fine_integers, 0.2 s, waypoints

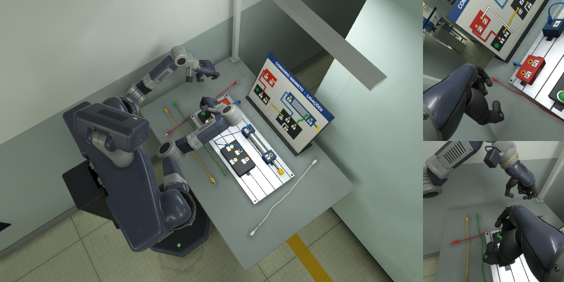R 395 158 221, -50 28 -82, 50 87 0, 22, tips 17 21 106, 17 73 107, 7 43 74, -10 41 66, -21 39 60. L 537 313 179, 3 5 -100, -90 43 -1, 21, tips 17 -22 106, 17 -72 108, 6 -43 74, -10 -41 66, -22 -39 59. Base. Camera 129 -418 1382, 18 34 -92, 83 -56 -4
39527,15828,22137,-6611,-24592,-2029,2162,1704,2137,10608,1657,7251,10747,650,4345,7371,-981,4067,6570,-2103,3897,5959,53655,31269,17887,-16522,26118,368,2061,1728,-2199,10647,1685,-7194,10784,642,-4326,7382,-986,-4054,6557,-2155,-3884,5945,0,0,0

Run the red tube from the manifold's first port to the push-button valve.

37603,16848,22065,-5660,-24872,-1669,2198,1696,2121,10610,1643,7250,10740,651,4346,7381,-983,4066,6514,-2162,3906,5909,54984,32189,17508,-14316,26305,998,2108,1724,-2199,10646,1690,-7268,10714,643,-4326,7391,-990,-4047,6558,-2157,-3897,5952,4,2,1
